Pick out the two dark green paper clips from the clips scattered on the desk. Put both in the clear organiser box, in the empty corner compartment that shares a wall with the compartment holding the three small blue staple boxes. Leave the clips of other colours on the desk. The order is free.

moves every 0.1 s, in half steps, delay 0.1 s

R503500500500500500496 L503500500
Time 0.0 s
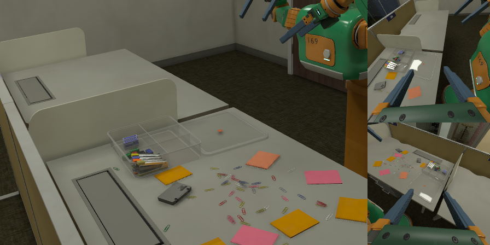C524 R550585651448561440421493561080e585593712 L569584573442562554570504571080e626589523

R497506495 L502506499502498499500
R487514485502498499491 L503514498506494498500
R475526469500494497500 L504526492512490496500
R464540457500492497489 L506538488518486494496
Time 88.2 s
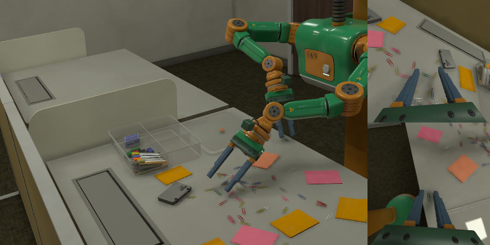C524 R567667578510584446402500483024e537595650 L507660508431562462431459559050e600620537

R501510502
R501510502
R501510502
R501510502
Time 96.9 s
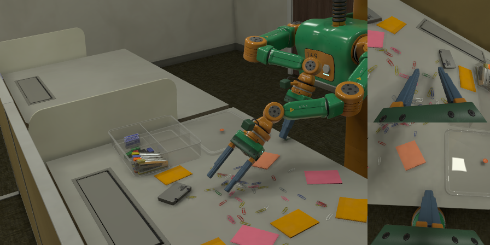C524 R562666578457587478454500589000e549603621 L508660508431562463431459559050e600619537

R497504500
R498508501
R501510502
R502510503
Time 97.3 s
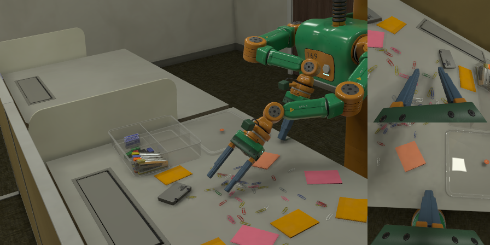C524 R561668577457587478455500589000e549604621 L508660508431562463431459559050e600619537

R502510503
R501500502
hold
hold
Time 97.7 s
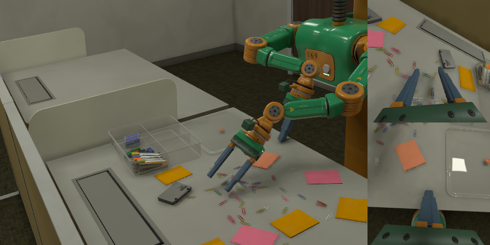C524 R561668577456587478454500589000e549604621 L508660508431562462431459559050e600619537

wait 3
R501502504
R502502503
R506502505
R511502509
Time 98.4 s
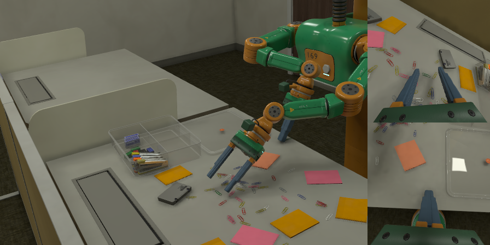C524 R561668577456587478454500589000e549604621 L508660508431562463431459559050e600619537

R515502511
R515502511
R513502508
hold
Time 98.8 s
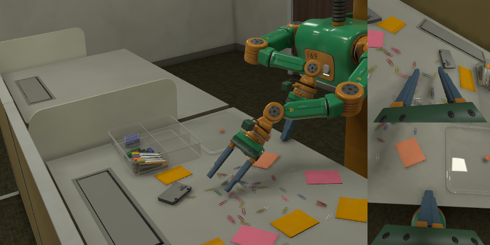C524 R564668578456587478454500589000e550605621 L508660508431562463431459559050e600620537

R505492504
R506484505500498497519
R514484510
R524492517500500500528
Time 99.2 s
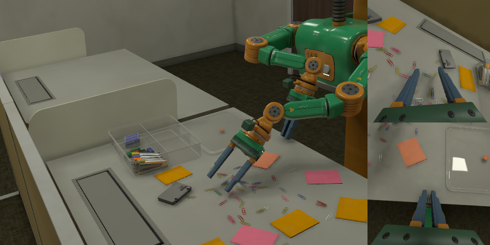C524 R566666579457588477454500589019e550604620 L508660508431562463431459559050e600620537

R530496518
R530496518
R518498512
hold
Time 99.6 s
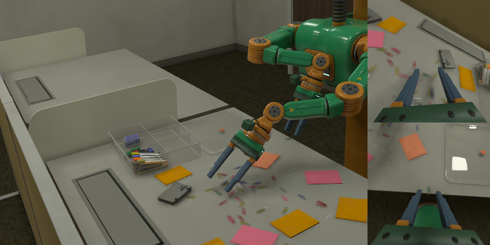C524 R571665582457587477454500589038e552604618 L508660508431562463431459559050e600619537

hold
hold
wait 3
R501502502500500500491
R501506502
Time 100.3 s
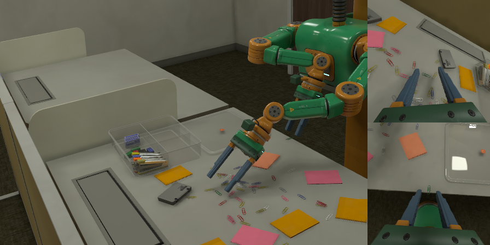C524 R571665582457588478454500589038e552604618 L508660508431562463431459559050e600619537

R501508502500502500482
R502508503
R502508503500502500500
R501508502
